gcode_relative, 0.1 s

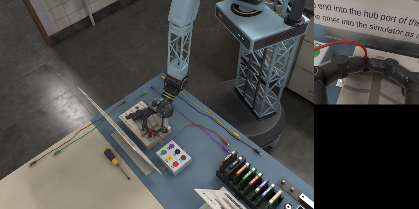R 739 330 68, 73 41 -55, 49 -87 0, 4, tips 0 -16 159, 30 124 157, 0 11 160, -30 126 156. Base. Camera 817 1085 1157, -12 -63 -77, -93 34 -13

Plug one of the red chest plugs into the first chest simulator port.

G91 G1 X0.0 Y0.0 Z0.0 A0.0 B0.0 C0.0 S5.3
M100 (middle) 0.0 1.0 -0.9
